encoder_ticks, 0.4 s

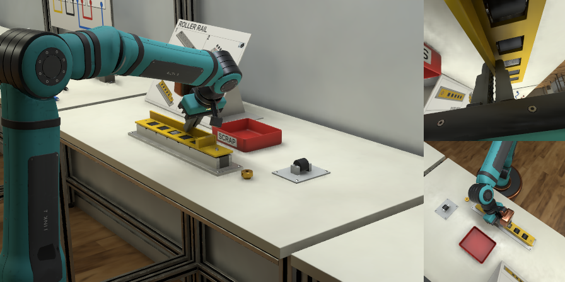R joints 17 1 106 43 68 -91, 702 -46 66, 33 56 -76, -86 51 0, 5. Camera -916 -833 602, 87 39 -31, 40 -92 -3
2238,2055,3255,2532,2826,1016,5

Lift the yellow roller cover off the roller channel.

2226,2004,3273,2524,2844,1050,0
